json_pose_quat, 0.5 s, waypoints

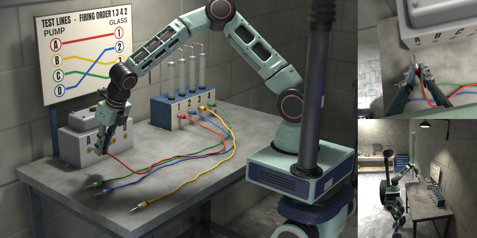R 542 345 959, 37 4 -93, 9 -100 -1, 17. Base. Camera -641 1307 1627, 62 -70 -35, -75 -66 0
{"arm": {"position": [0.542, 0.345, 0.959], "rotation": [0.012, -0.981, -0.044, -0.191], "gripper": 0.017}, "base": [0.000, 0.000, 0.000]}

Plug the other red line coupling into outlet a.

{"arm": {"position": [0.564, 0.336, 0.936], "rotation": [0.001, -0.981, 0.000, -0.192], "gripper": 0.000}}
